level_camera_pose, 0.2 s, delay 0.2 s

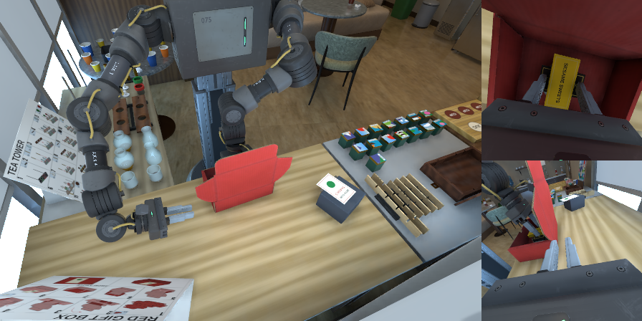R -154 662 385, 90 23 36, 37 0 -93, 15. L 2 733 572, 11 95 -28, -93 0 -38, 58. Base. Camera 787, 0 74 67, 100 -1 0
R461665346590523536537500407015 L501683393511595472407500462058 B500500500

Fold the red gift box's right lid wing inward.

R461666346 L501682393
